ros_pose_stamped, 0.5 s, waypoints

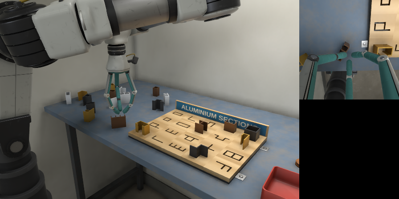R 354 -82 876, 0 0 -100, -48 -88 0, 13, tips 0 -13 200, 11 7 200, -11 7 200. Base. Camera -139 -729 1217, 66 67 -35, 71 -71 -2
pose: {position: {x: 0.3535, y: -0.0817, z: 0.8762}, orientation: {x: 0.969, y: -0.249, z: 0.001, w: 0.001}}
gripper: {position: 0.0134}
thumb: {thumb_x: 0.0000, thumb_y: -0.0132, thumb_z: 0.1996}
index: {index_x: 0.0111, index_y: 0.0069, index_z: 0.1996}
middle: {middle_x: -0.0111, middle_y: 0.0068, middle_z: 0.1995}
base: {forward: 0.0000, left: 0.0000, turn_left: 0.000}

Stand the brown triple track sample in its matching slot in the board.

pose: {position: {x: 0.3491, y: -0.0700, z: 0.8763}, orientation: {x: 0.966, y: -0.260, z: -0.001, w: 0.000}}
gripper: {position: 0.0128}
thumb: {thumb_x: 0.0000, thumb_y: -0.0130, thumb_z: 0.1996}
index: {index_x: 0.0108, index_y: 0.0074, index_z: 0.1996}
middle: {middle_x: -0.0113, middle_y: 0.0068, middle_z: 0.1995}
base: {forward: 0.0000, left: -0.0001, turn_left: 0.000}
